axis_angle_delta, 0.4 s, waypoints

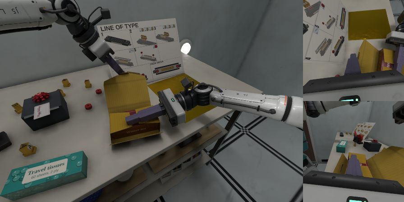R 441 73 67, -27 94 -20, 96 28 0, 0. L 634 124 128, 30 -40 -87, -79 -61 0, 0. Base. Camera 154 1 398, 76 1 -65, 1 -100 0

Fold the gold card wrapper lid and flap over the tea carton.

right position: 0.0 0.0 -0.3; rotation: -0.99 -0.12 0.01 0.5
left position: -5.3 -1.5 3.2; rotation: -0.01 0.01 -1.00 10.2; gripper: 0.1
base: 0.0 0.0 0.0
